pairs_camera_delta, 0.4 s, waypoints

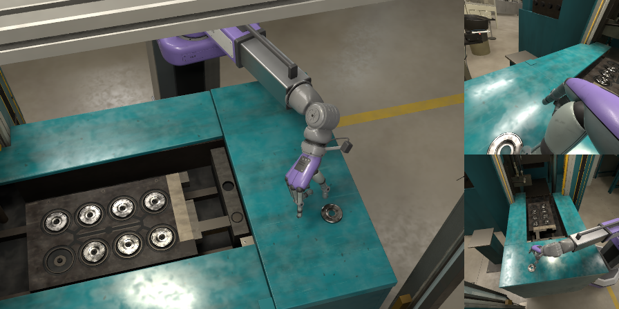R 206 128 1473, 30 80 53, -78 52 -35, 47, tips 15 2 122, 15 93 122, 6 36 87, -9 32 79, -18 32 70. Base. Camera 1475, 1 -57 -82

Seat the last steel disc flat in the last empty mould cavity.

position x=+59 y=+12 z=+19 rotation rx=+0.1 ry=-0.5 rz=-1.5 grip=+1 thumb thumb_x=+0 thumb_y=+0 thumb_z=+0 index index_x=+0 index_y=+0 index_z=+0 middle middle_x=+0 middle_y=+0 middle_z=+0 ring ring_x=+0 ring_y=-1 ring_z=-1 little little_x=+0 little_y=+1 little_z=+0 | base forward=+0 left=+0 turn_left=-0.1
